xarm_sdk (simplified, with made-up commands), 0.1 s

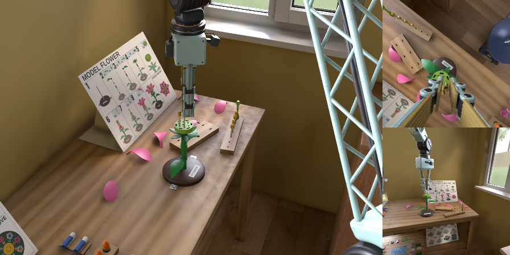R 597 -424 260, 0 0 -100, -48 88 0, 16. Base. Camera 181 591 943, 31 -77 -57, -93 -38 1
arm.set_servo_cartesian([596.8, -423.5, 260.1, 179.8, -0.2, -151.2])
arm.set_gripper_position(79)
base.move(0.0, 0.0, 0.0)

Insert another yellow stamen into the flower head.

arm.set_servo_cartesian([596.7, -424.2, 266.1, 179.8, -0.2, -151.2])
arm.set_gripper_position(111)
